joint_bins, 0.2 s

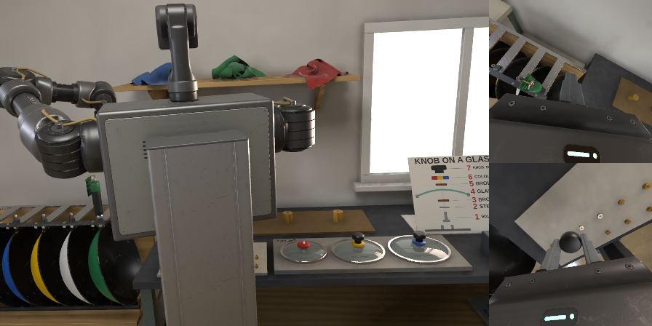R joints 90 6 -113 99 -67 -4 41, 460 -53 926, 0 0 -100, -62 -78 0, 39. L joints 112 30 -107 113 -71 -30 -8, 632 201 1168, 70 1 -71, 1 -100 0, 0. Torso joints 831. Base. Camera -861 87 1497, 94 -22 -26, -24 -97 -5

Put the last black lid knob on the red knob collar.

131 149 123 154 131 118 102 1 128 128 128 128 128 128 128 1 128 128 128 128
